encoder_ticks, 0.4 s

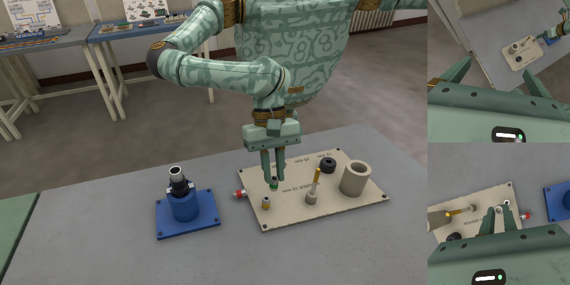R joints 81 42 -79 98 -147 93 24, 578 -208 955, 38 3 -93, 6 -100 0, 18. L joints 80 59 -30 129 127 -115 -110, 437 225 1224, 56 -38 -73, -55 -84 2, 110. Torso joints 329. Base. Camera 943 -341 1363, -78 2 -62, 9 99 -9
2971,2528,1153,3159,380,3106,2325,18,2960,2723,1711,3520,3498,736,792,110,329,0,0,2048

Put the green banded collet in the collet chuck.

3038,2636,1179,3182,416,3180,2305,1,2960,2723,1711,3520,3498,736,793,110,329,0,0,2048
